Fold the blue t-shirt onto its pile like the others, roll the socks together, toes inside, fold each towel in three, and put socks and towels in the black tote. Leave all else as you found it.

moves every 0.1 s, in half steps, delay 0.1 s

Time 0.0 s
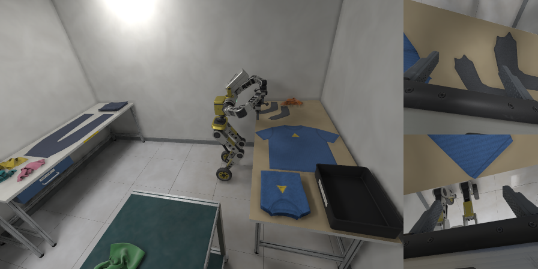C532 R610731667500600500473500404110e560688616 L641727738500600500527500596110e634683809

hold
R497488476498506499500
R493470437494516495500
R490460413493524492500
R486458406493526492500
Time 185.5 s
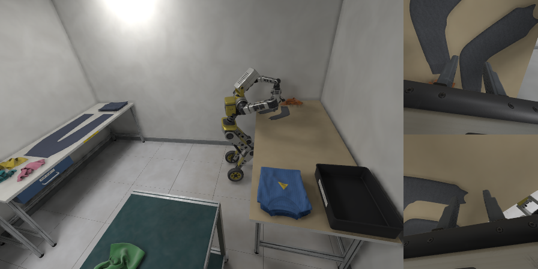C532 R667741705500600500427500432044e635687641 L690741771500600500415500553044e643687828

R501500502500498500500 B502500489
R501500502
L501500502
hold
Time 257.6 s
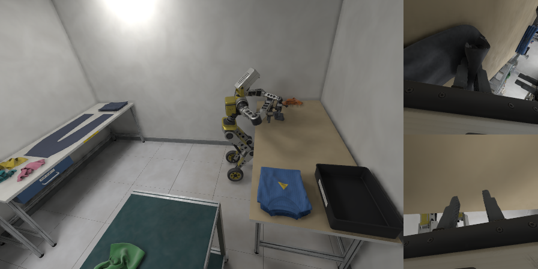C532 R636747664500600500490500400042e591706609 L685770722476560424481420443011e652731820

hold
L498486492500500500535
L495476485
L496482489
hold
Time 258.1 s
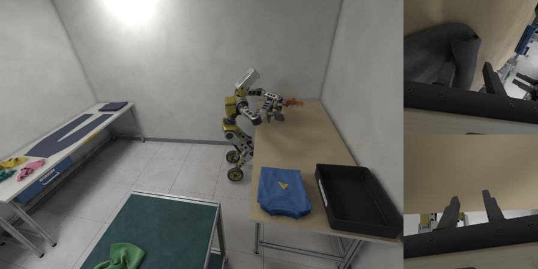C532 R636747664500600500490500400042e591706609 L684767721476560424481420443046e653729819

L500500500
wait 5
L502498508
L505498517
L507498523502498499500
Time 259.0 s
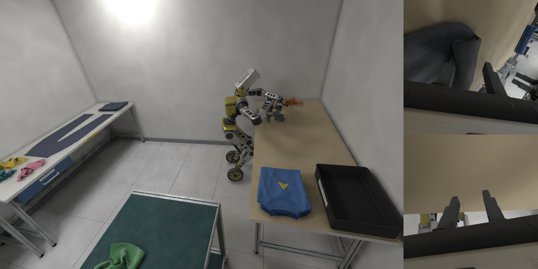C532 R636747664500600500490500400042e591706609 L684767721476560424481420443046e653729819

L507498523
L506496521
L506496521500498500500
L506498521
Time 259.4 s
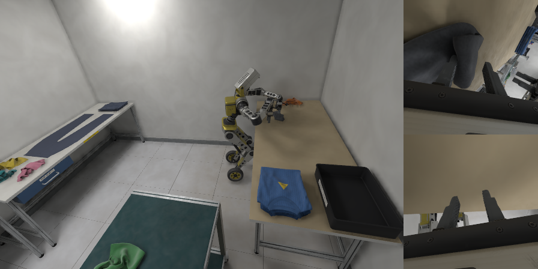C532 R636747664500600500490500400042e591706609 L686766726477561424482421442046e652728822

L506498521500498500500
L506498521502498499500
L506498519502498499500
L502498512
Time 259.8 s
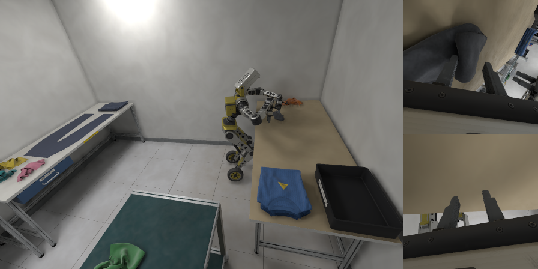C532 R636747664500600500490500400042e591706609 L687766730479561424483421441046e651728825

hold
L500500500
hold
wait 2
L512500498508502498500
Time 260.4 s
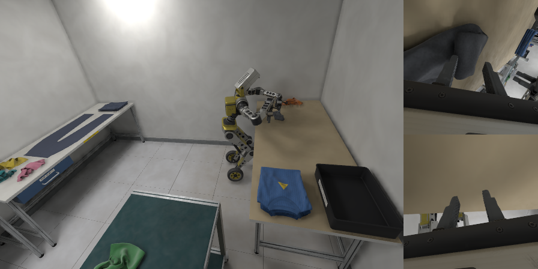C532 R636747664500600500490500400042e591706609 L688765732479562424483421441046e650728826

L525500494515504495500
L531498493517504495500
L529500493517504495500
L517506493515502495500
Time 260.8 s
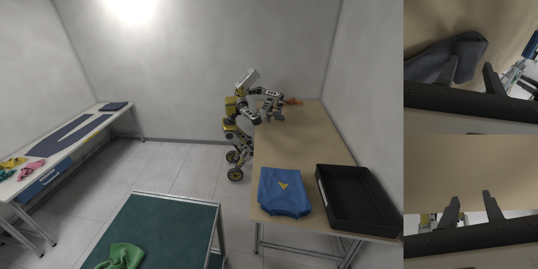C532 R636747664500600500490500400042e591706609 L692765731479568430479427435046e653724821

L505510490511500496500
L499514490510500497500e505486488
L497514490507500496500
L496514489507500496500
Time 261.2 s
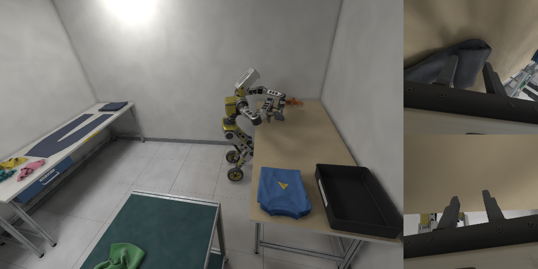C532 R636747664500600500490500400042e591706609 L694767729480575437477434428046e655721816

L497512490508500498500
L498508494506500498500
hold
hold
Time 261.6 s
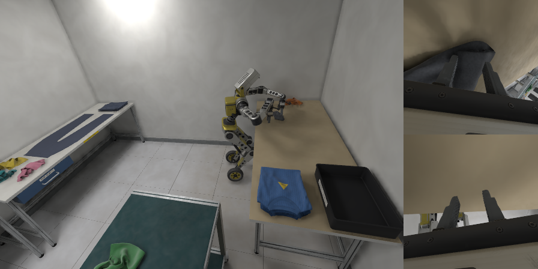C532 R636747664500600500490500400042e591706609 L693770727482579441476438425046e656720814

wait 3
L500500500500500500493
hold
L500500500500500500493
hold
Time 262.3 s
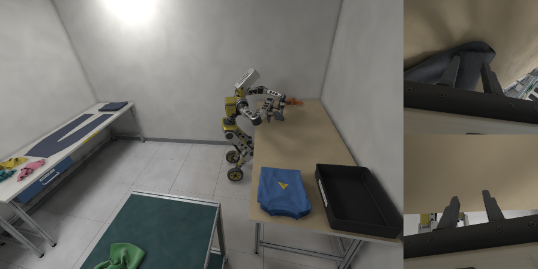C532 R636747664500600500490500400042e591706609 L693770727482579441475438425039e656720814

L500500500500500500493
hold
L500500500500500500493
hold
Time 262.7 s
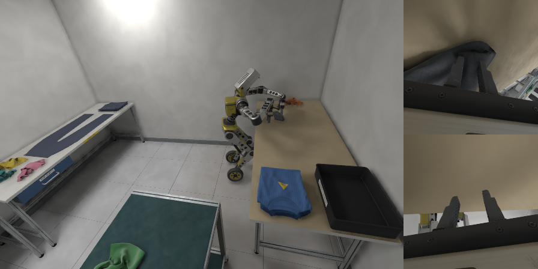C532 R636747664500600500490500400042e591706609 L693770727482579441475438425026e656720814

L500500500500500500493
hold
L500500500500500500496
hold
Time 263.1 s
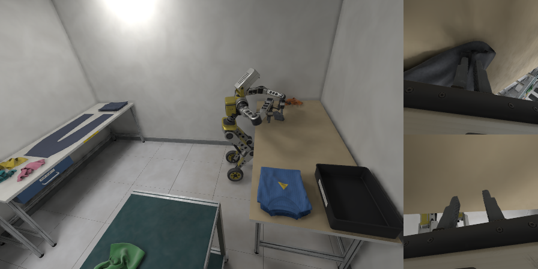C532 R636747664500600500490500400042e591706609 L693770727482579441475438425012e656720814

L500500500500500500497
hold
hold
hold
hold
L500500500500500500504
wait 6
L500494500510500497540
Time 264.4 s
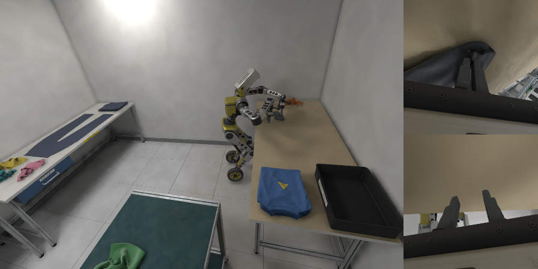C532 R636747664500600500490500400042e591706609 L693770727482579441475438425005e656720814

L501488502521500494540
L501484502525500492540
L501484504523500493523
L501484504523500493500
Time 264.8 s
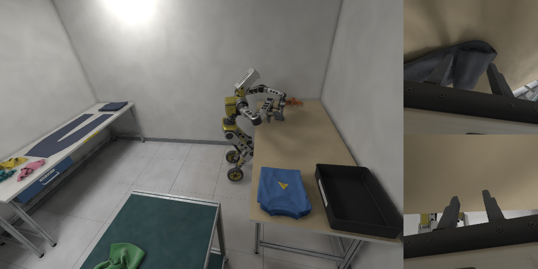C532 R636747664500600500490500400042e591706609 L693767728485587453473450417068e657715811

L501486504525500492500
L501494502526500490500
L499502502530500489500
L498506501531500491500
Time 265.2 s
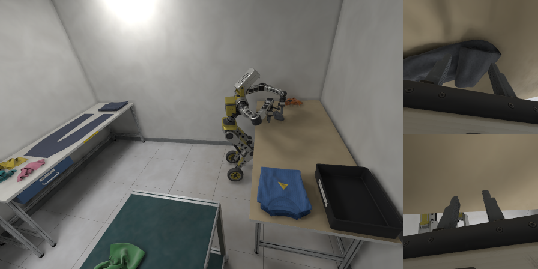C532 R636747664500600500490500400042e591706609 L694765728491595470471469410068e658708805

L500508500529500491500
L500512500519500494500
L500516500510500497500
L500520500504500499500
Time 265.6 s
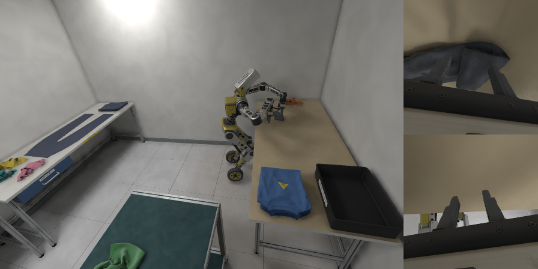C532 R636747664500600500490500400042e591706609 L693767728496599487469487406068e659703797

L500520500504500499500
L500518500504500499500
L500520500504500499500
L500520500
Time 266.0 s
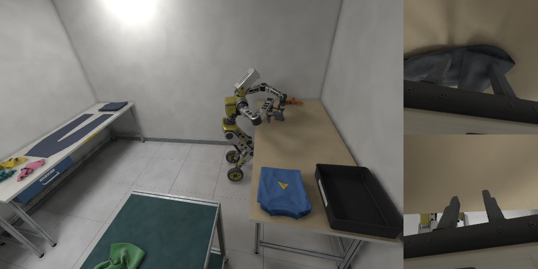C532 R636747664500600500490500400042e591706609 L693771728497599490469490405068e659705795

L500518500502500499500
L500512500
hold
hold
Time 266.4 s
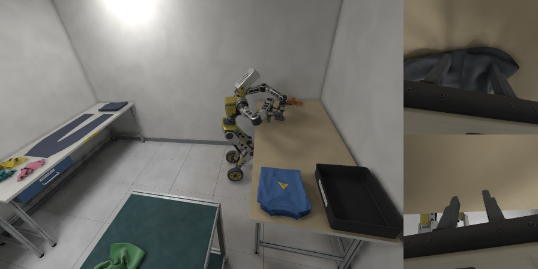C532 R636747664500600500490500400042e591706609 L693774728497600491469491405068e659706794

hold
hold
L500500500502500499493
hold
L500502500500500500493
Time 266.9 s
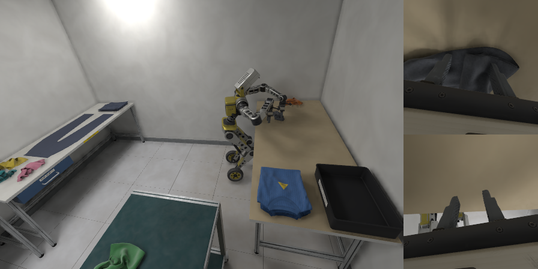C532 R636747664500600500490500400042e591706609 L693774728497600491469491405061e659706794

hold
L500502500500500500493
hold
L500502500502500499493
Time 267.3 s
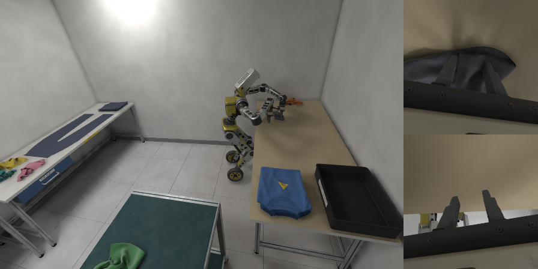C532 R636747664500600500490500400042e591706609 L693774728497600491469491405047e659706794

hold
L501502502500500500493
hold
L501502502500500500493
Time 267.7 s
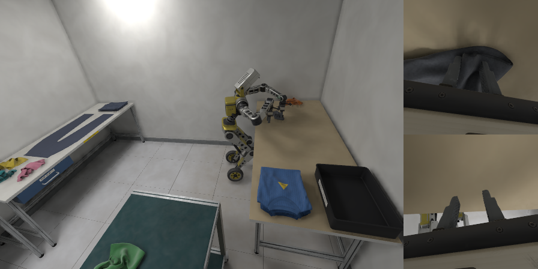C532 R636747664500600500490500400042e591706609 L693774728497600491469491405034e659706794

L500502500
L500502500502500499493
hold
L500502500500500500493
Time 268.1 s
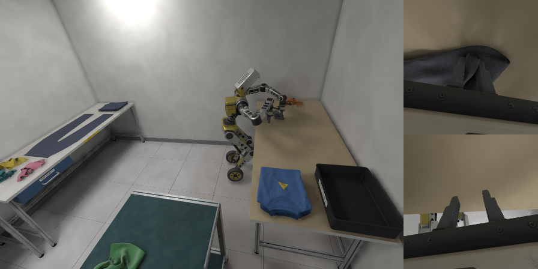C532 R636747664500600500490500400042e591706609 L693774728497600491469491405021e659706794

hold
L501502502500500500494
hold
L500504500500500500497
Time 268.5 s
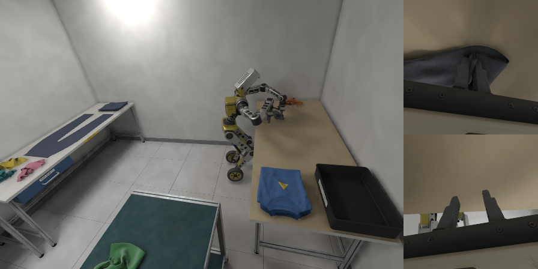C532 R636747664500600500490500400042e591706609 L693774728497600491470491405009e659706794

hold
hold
hold
L500502500502500499497
L500502500502500499504
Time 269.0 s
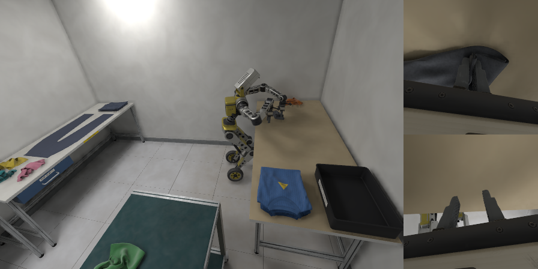C532 R636747664500600500490500400042e591706609 L693774728498600491470491405008e659706794

hold
hold
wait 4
L500490500498500501500
L501478502496498501500
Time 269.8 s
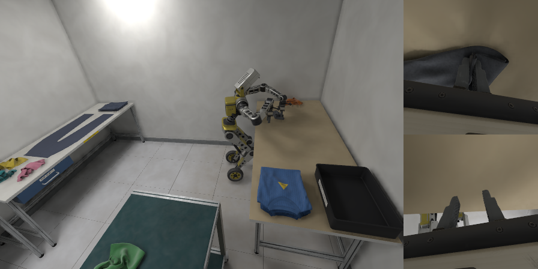C532 R636747664500600500490500400042e591706609 L693774728498600492470491405008e659706794

L501470502494496502500
L500468500
L500468500496498501500
L502466499494496502500
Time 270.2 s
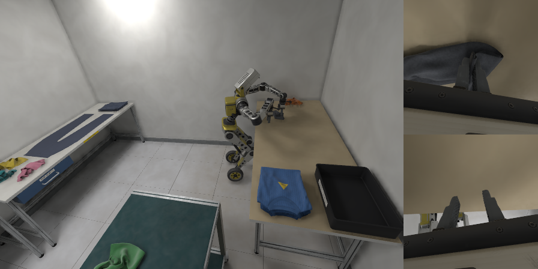C532 R636747664500600500490500400042e591706609 L693768729497599489472488405008e659704796

L501456504492486500500
L502446508490476501500
L500440508488474502500
L500440508488472502500
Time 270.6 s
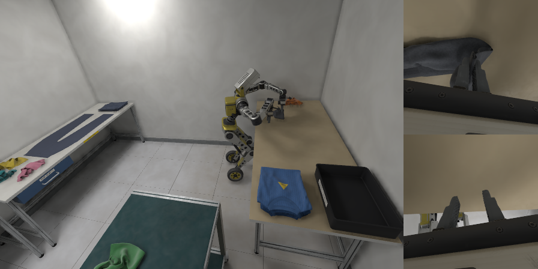C532 R636747664500600500490500400042e591706609 L694757730498598482484482403008e658700800

L500440508490472501500
L502440508489472499500
L502440508487472500500
L502440508488472502500
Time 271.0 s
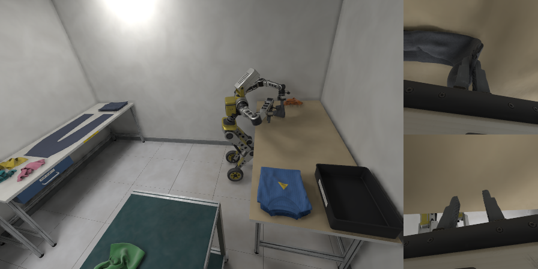C532 R636747664500600500490500400042e591706609 L694744731503596474504474404008e655694807

L502440508488472502500e486468521
L503442510490472501500
L504446513491470499500
L505450515493468496500
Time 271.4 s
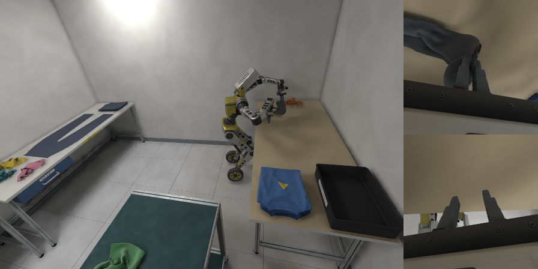C532 R636747664500600500490500400042e591706609 L695732733509594467524466409008e652688812

L507452517493466496500
L508454519493464496500
L506456519494464495500
L506454519494466495500
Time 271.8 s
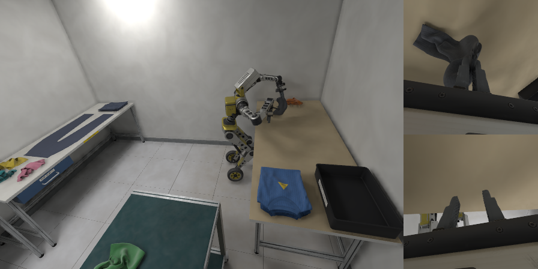C532 R636747664500600500490500400042e591706609 L696721737521592466545460420008e648682817

L508452519493466496500
L508452520493464496500
L506454521494464495500
L506454519494466495500
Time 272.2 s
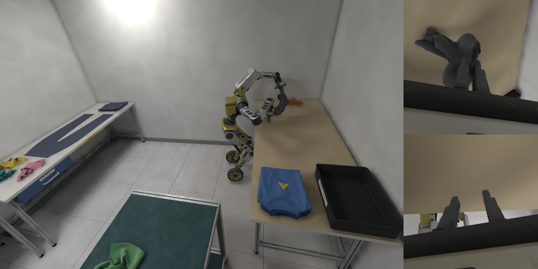C532 R636747664500600500490500400042e591706609 L697711741533589469562455436008e644677819

L506454521494466494500
L506456521494468495500
L504472511495480497500
L503490503498492499500
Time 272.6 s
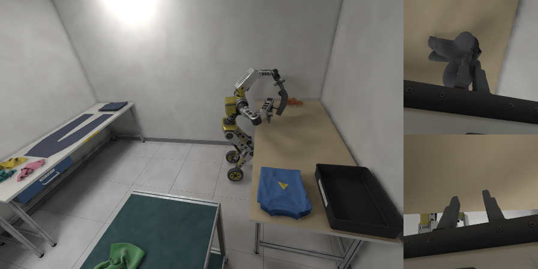C532 R636747664500600500490500400042e591706609 L699702746543587474574450455007e640671820

hold
hold
hold
hold
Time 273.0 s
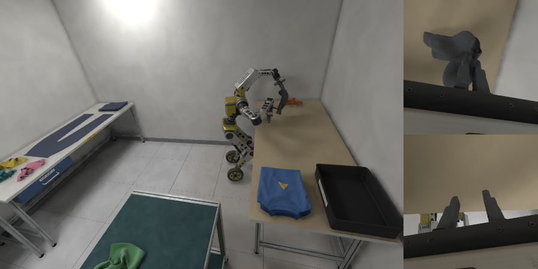C532 R636747664500600500490500400042e591706609 L699701746544586474574449456007e639670820

hold
hold
hold
hold
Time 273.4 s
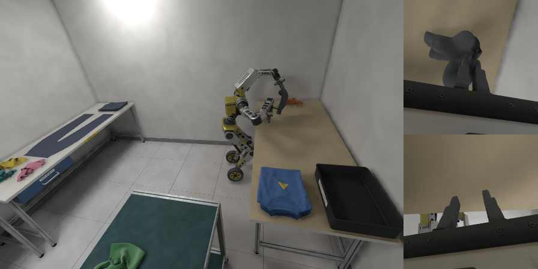C532 R636747664500600500490500400042e591706609 L699701746544586474574449456007e639670820

hold
hold
hold
hold
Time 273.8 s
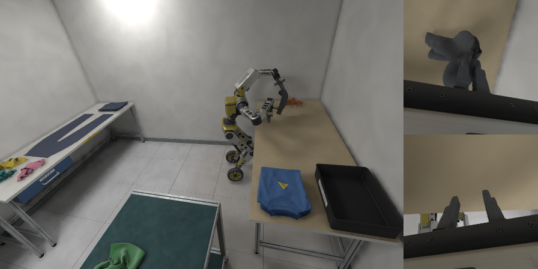C532 R636747664500600500490500400042e591706609 L699701746543586474574449456007e639671820

hold
hold
hold
hold
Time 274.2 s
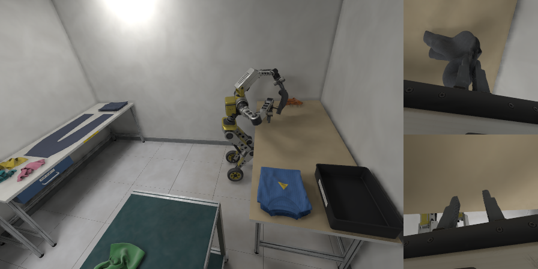C532 R636747664500600500490500400042e591706609 L699701746543586474574449456007e639671820

hold
hold
hold
R516484518510500493518
R534468536523500485500
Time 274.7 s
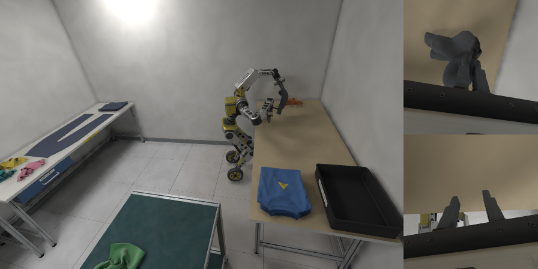C532 R636747664500600500490500400042e591706609 L699701746543586474574449456007e639671820

R540462542528500483500
R540462540528500483500
R540462540528500483500
R538462543528500483500
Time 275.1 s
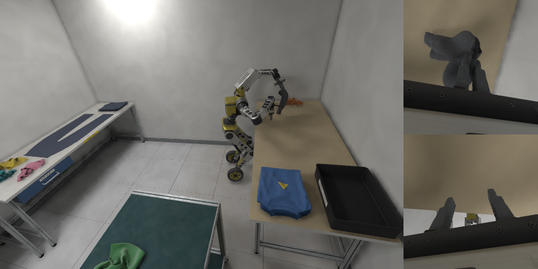C532 R644740672511598519491520402060e592705610 L699701746544586474574449456007e639671820

R538462543528500481500
R538460541528500481500
R538460541530500482500
R538460541530500482500
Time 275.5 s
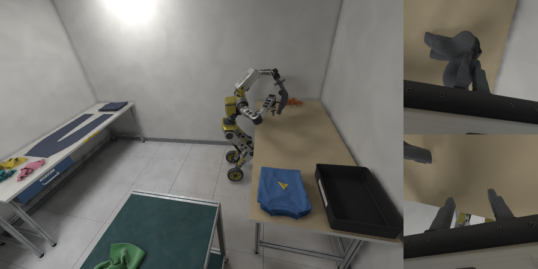C532 R652731681524589538496540408060e593705610 L699701746544586474574449456007e639671820

R538458541528500481500
R540458540528500481500
R540458540528500483500
R537460539528500483500
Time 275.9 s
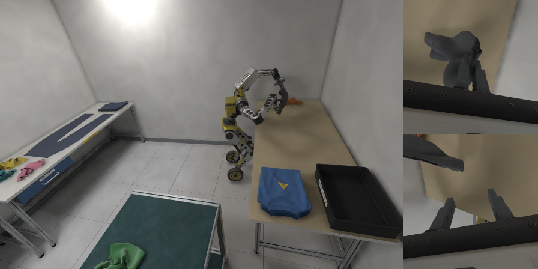C532 R660722690534575556502559419060e594705610 L699701746544586474574449456007e639670820

R534464544528500483500
R531468547528500481500
R532470549526500482500
R532470549526498484500e521494506
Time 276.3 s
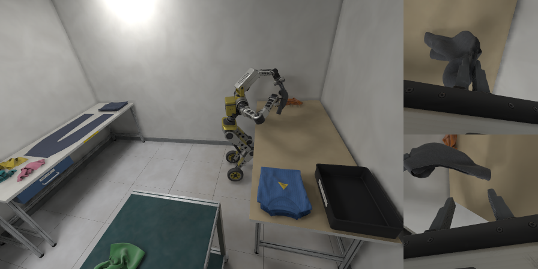C532 R668714700543557570511574433060e598705611 L699701746543586474574449456007e639670820

R531470547528500483500
R529468548528500483500
R529470548526500484500
R531470547526500484500
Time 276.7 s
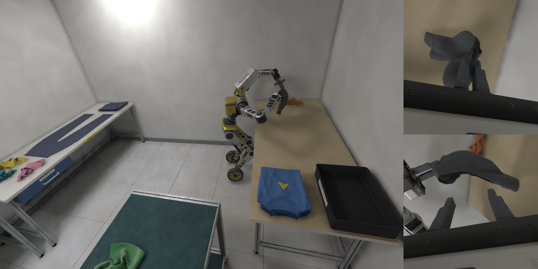C532 R674708710548537580521584449060e603704613 L699701746544586474574449456007e639670820

R529470546526500484500
R529468546526500482500
R531468545528500481500
R529472541531500491500e533466525
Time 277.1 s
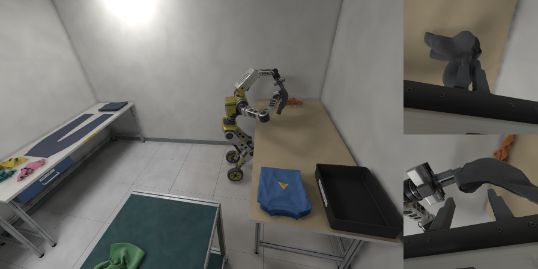C532 R681701721551514585532589466060e611704616 L699701746544586474574449456007e639670820

R516482524537502526500
R504490507544502562500
R499498498550500581500
R501502498551500585500
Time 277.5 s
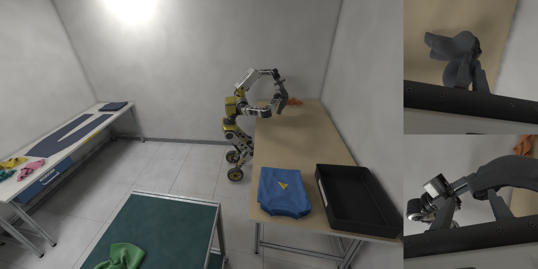C532 R684697727551500586514599491060e615698620 L699701746543586474574449456007e639671820

R502502499551500585500 L500500500
R499498502551500585500
R498500501551500585500
R500500500551500585500
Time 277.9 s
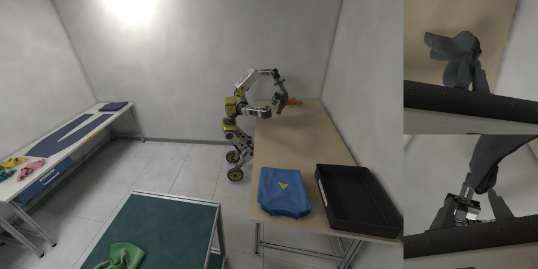C532 R685697726551500586453584528060e615699620 L699701746543586474574449456007e639671820

R500502500551502585500
R500500500551502585500
R500498500552500582500
R500500500552500582500
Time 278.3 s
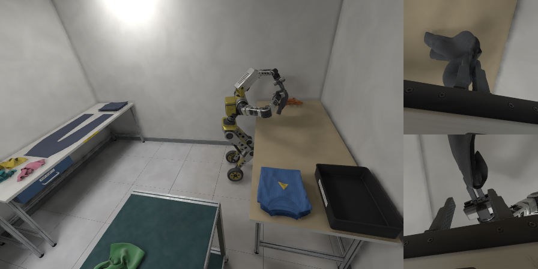C532 R684697726551500586417524550060e615697620 L699701746543586474574449456007e639671820

R500500500551500585500
R500500500551500585500
R500500500551500583500
R500500500551500583500
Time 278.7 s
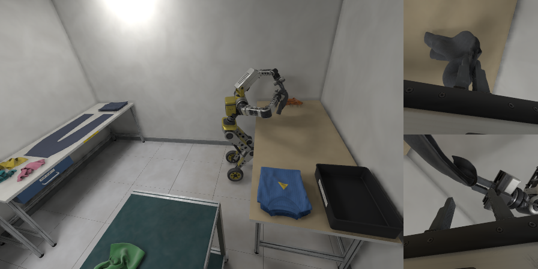C532 R684697726551500586425452545060e615698620 L699701746544586474574449456007e639671820

R500500500551500585500
R500500500551500585500
R500500500551500583500
R500500500551500583500
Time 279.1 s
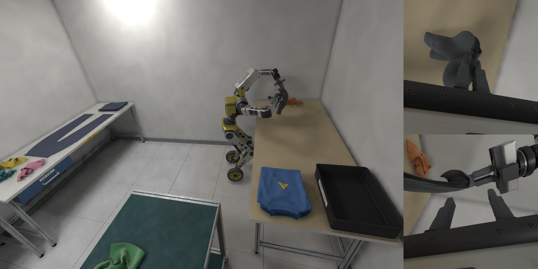C532 R685697726551500586472405517060e615698620 L699701746543586474574449456007e639671820

R500500500551500585500
R500500500551500585500
R500500500551500583500
R500500500551500583500
